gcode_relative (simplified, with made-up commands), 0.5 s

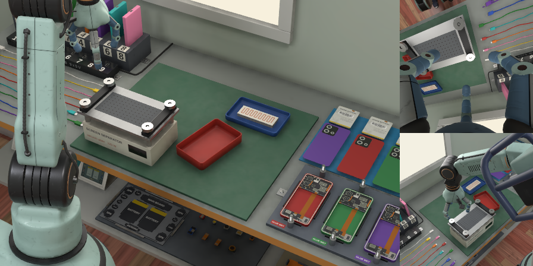R 380 187 258, 1 0 -100, 75 67 0, 92, tips 0 -59 147, 45 26 147, -45 26 147. Base. Camera -679 -787 1222, 63 40 -66, 52 -85 -2

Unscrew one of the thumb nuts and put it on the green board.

G91 G1 X4.6 Y-45.4 Z-4.0 A0.3 B0.1 C-44.4 S53.4
M100 (thumb) 0.0 15.2 -0.1
M100 (index) -15.5 -8.5 0.0
M100 (middle) 15.5 -9.3 0.0
